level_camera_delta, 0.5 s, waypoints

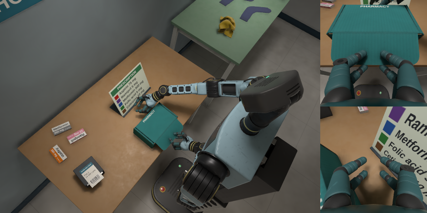R -2 1238 652, -71 67 -22, -29 0 96, 28, tips 18 -22 131, 19 22 131, -19 22 131, -19 -22 131. L 223 1239 455, -64 58 51, 62 0 78, 28, tips 19 22 131, 19 -22 131, -19 -22 131, -19 22 131. Base. Camera 2105, 10 88 47, 99 -11 0

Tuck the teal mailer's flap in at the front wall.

R501502500500500500499t500500500i500500500m500501500r500500500 L482514515511500513499t500500500i500500499m500500500r500501499 B500500500
